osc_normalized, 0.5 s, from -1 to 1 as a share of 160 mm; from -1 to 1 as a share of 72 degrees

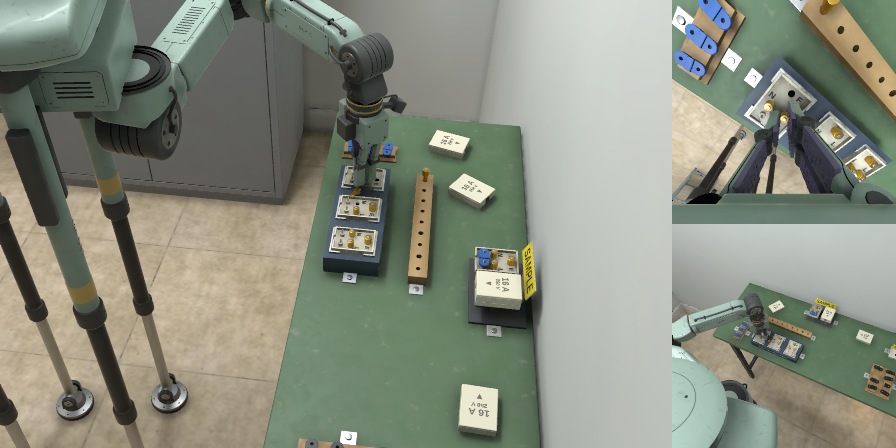R 600 57 65, 0 0 -100, 50 -87 0, 9. Base. Camera 502 -1036 993, 3 72 -70, 100 -4 1

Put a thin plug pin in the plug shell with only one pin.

[0.000, 0.000, 0.000, 0.000, 0.000, 0.000, 0.79, 0.000, 0.000, 0.000]
